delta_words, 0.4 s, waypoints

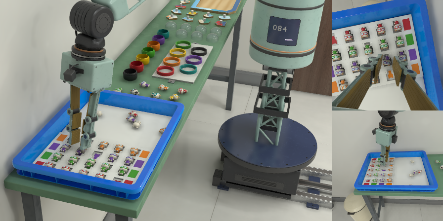R -218 789 1163, -12 98 -17, -80 0 59, 31. Camera 847, 1 51 86, 100 -3 0

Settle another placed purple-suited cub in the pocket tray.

R left 1 down 11 near 4 tipaway 0
